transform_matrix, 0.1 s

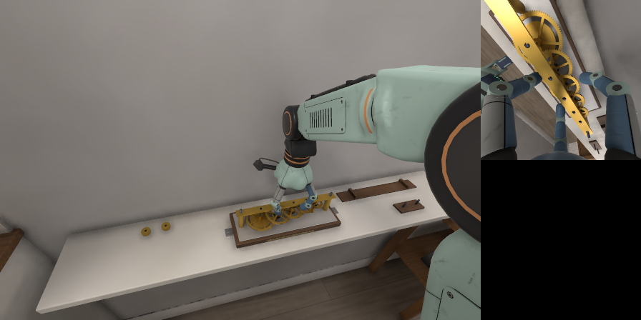R 411 -28 89, -2 1 -100, 51 -86 -2, 67, tips 0 -42 147, 36 21 147, -37 20 147. Base. Camera 65 190 558, 75 -18 -63, -23 -97 0
matrix: 0.859 0.511 -0.025 0.411 0.511 -0.860 0.007 -0.028 -0.018 -0.019 -1.000 0.089; gripper: 0.067; thumb: 0.000 -0.042 0.147; index: 0.036 0.021 0.147; middle: -0.037 0.020 0.147
base: 0.000 0.000 0.000

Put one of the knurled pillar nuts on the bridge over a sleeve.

matrix: 0.859 0.511 -0.025 0.409 0.511 -0.859 0.007 -0.028 -0.018 -0.019 -1.000 0.089; gripper: 0.066; thumb: 0.000 -0.041 0.147; index: 0.035 0.020 0.147; middle: -0.036 0.020 0.147
